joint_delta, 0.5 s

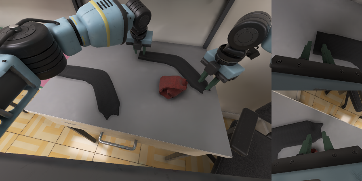R joints 137 48 -103 104 95 -83 118, 536 -249 154, 1 0 -100, -89 -45 -1, 31. L joints 126 4 -91 53 76 -73 45, 725 26 151, 36 -5 -93, -11 -99 1, 30. Torso joints 256. Base. Head 5 55. Camera 230 6 504, 57 5 -82, 9 -100 0

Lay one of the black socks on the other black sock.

R480508497507476527502500 L484487506466500520485500 E499500
